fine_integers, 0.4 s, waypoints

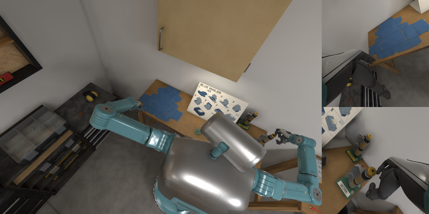R 506 -498 184, 0 0 -100, 99 13 0, 20, tips 17 23 106, 17 71 108, 7 43 74. L 285 525 192, -17 -4 -99, -95 -26 17, 96, tips 15 12 123, 21 -106 124, 4 -106 125. Base. Camera -216 160 1149, 54 19 -82, 39 -92 4
50605,-49845,18371,-20719,-23559,7,1973,1708,2257,10640,1673,7139,10761,658,4321,7372,28486,52525,19202,23850,-18223,-1619,9600,1522,1198,12310,2118,-10566,12424,411,-10620,12530,0,0,0

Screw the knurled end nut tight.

52449,-47881,18328,-20736,-23613,-77,1943,1706,2228,10606,1680,7138,10774,660,4323,7384,28519,52555,19171,23849,-18219,-1625,9600,1522,1198,12310,2118,-10566,12424,411,-10620,12530,1,-9,-5
